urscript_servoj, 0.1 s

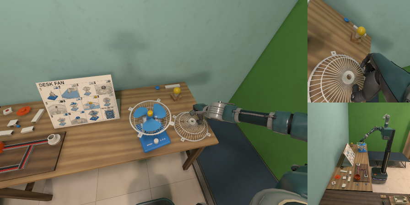R joints 68 74 -103 104 33 -36 71, 505 -350 94, 0 2 -100, 99 -12 0, 33, tips 15 13 110, 15 80 111, 6 44 74, -10 40 66, -22 39 60. Torso joints 806. Base. Camera 130 -21 724, 65 -12 -75, -19 -98 0
servoj([1.1920, 1.2983, -1.7977, 1.8075, 0.5783, -0.6324, 1.2336])
rq_move(166)
set_thumb([0.015, 0.013, 0.110])
set_index([0.015, 0.080, 0.111])
set_middle([0.006, 0.044, 0.074])
set_ring([-0.010, 0.040, 0.066])
set_little([-0.022, 0.039, 0.060])
set_torso([0.806])
set_base([0.000, 0.000, 0.0000])

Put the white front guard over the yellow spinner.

servoj([1.1674, 1.2886, -1.7945, 1.7947, 0.5431, -0.6311, 1.2654])
set_thumb([0.015, 0.013, 0.109])
set_middle([0.006, 0.043, 0.074])
set_little([-0.021, 0.039, 0.060])
set_base([0.000, 0.000, -0.0001])
